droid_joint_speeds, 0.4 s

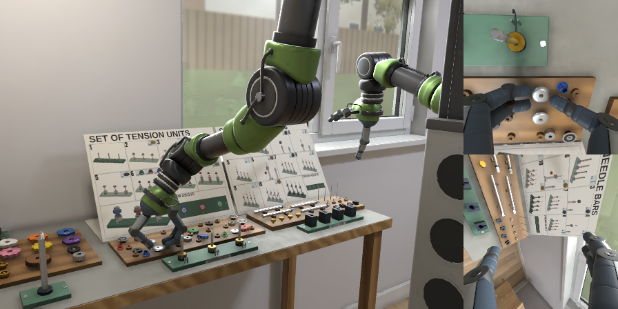R joints 5 -15 124 -5 -104 -5, 457 -266 256, 69 -8 -72, 72 4 69, 126, tips 0 -75 146, 12 74 147, -12 74 147. L joints 8 4 66 -46 -69 -83, 451 351 19, 0 4 -100, 4 100 5, 24, tips 0 21 129, 12 -20 131, -12 -20 130. Torso joints 814. Base. Camera -420 669 423, 84 -50 -19, -51 -86 2

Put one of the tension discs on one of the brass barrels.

[0.00, 0.00, 0.00, 0.00, 0.00, 0.00, 0.00, 0.000, 0.000, 0.000, 0.000, 0.000, 0.000, 0.000, 0.000, 0.000, 0.00, 0.01, -0.02, 0.00, 0.01, 0.01, 0.82, 0.000, -0.006, 0.000, 0.000, 0.006, -0.001, 0.000, 0.004, 0.002, 0.000, 0.000, 0.000, 0.000]
